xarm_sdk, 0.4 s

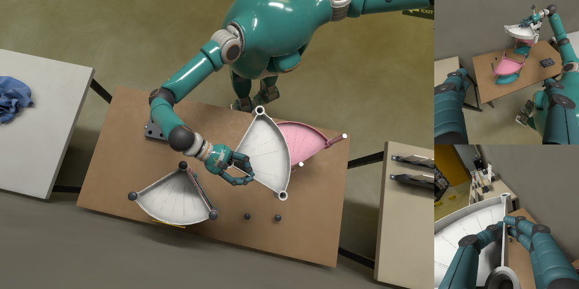R 540 -383 455, 69 60 -40, 57 -80 -19, 0, tips 0 -9 144, 12 3 144, -12 6 147. L 325 186 638, 41 -70 -58, -86 -51 0, 126, tips 0 75 145, 12 -74 147, -12 -74 147. Base. Camera 568 -493 1208, -20 8 -98, 40 92 -1
right.set_servo_cartesian([539.9, -383.4, 455.3, -154.8, -63.7, 13.0])
right.set_gripper_position(0)
right.move_thumb(0.0, -9.0, 144.5)
right.move_index(11.5, 2.7, 144.0)
right.move_middle(-11.5, 5.8, 146.8)
left.set_servo_cartesian([325.0, 186.5, 637.6, -179.8, -54.6, -59.8])
left.set_gripper_position(850)
left.move_thumb(0.0, 75.1, 145.4)
left.move_index(11.5, -74.1, 146.5)
left.move_middle(-11.5, -74.1, 146.5)
base.move(0.0, 0.0, 0.0)

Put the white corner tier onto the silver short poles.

right.set_servo_cartesian([541.5, -364.0, 480.5, -154.0, -64.0, 14.1])
right.set_gripper_position(2)
right.move_thumb(0.0, 27.1, 118.4)
right.move_index(11.5, -22.1, 128.5)
right.move_middle(-11.5, -29.2, 122.8)
left.set_servo_cartesian([325.0, 186.1, 637.6, -179.8, -54.6, -59.8])
base.move(0.0, -0.2, 0.0)
